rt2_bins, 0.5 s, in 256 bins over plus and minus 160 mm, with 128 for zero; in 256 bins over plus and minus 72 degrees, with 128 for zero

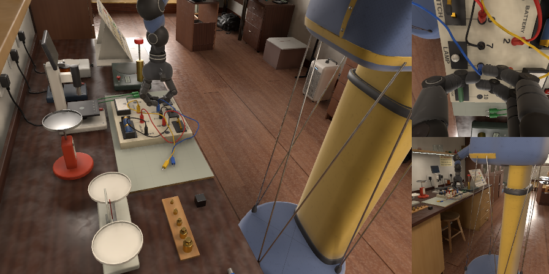R 627 -293 833, 1 2 -100, 100 8 1, 0, tips 0 -11 157, 15 12 159, -15 1 157. Base. Camera 734 730 1431, -24 -77 -59, -97 24 9

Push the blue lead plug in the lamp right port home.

0 128 128 125 128 128 128 255 128 131 126 128 126 126 128 124 126 128 128 128
